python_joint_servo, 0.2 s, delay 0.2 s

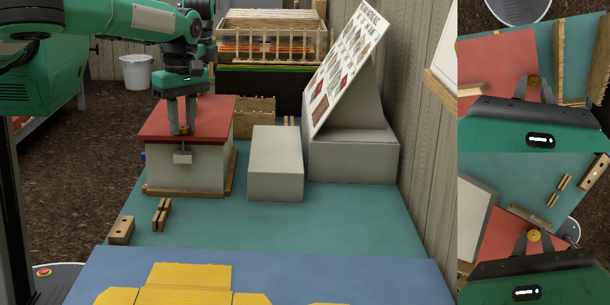R joints 122 53 -121 126 -78 76 117, 461 -240 945, 1 0 -100, -77 -64 -1, 28. L joints 107 28 -102 118 -79 80 -111, 460 57 945, 0 0 -100, 32 95 0, 27. Torso joints 555. Base. Camera 652 -1400 1344, -8 93 -36, 100 8 0
right.servo_j([2.130, 0.930, -2.109, 2.200, -1.358, 1.319, 2.036])
right.gripper.move(0.028)
left.servo_j([1.862, 0.492, -1.774, 2.060, -1.378, 1.397, -1.939])
left.gripper.move(0.027)
torso.move(0.555)
base.move(0.000, 0.000, 0.000)

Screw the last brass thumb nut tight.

right.servo_j([2.132, 0.933, -2.109, 2.200, -1.352, 1.322, 2.068])
right.gripper.move(0.018)
left.servo_j([1.860, 0.497, -1.771, 2.064, -1.378, 1.401, -1.973])
left.gripper.move(0.017)
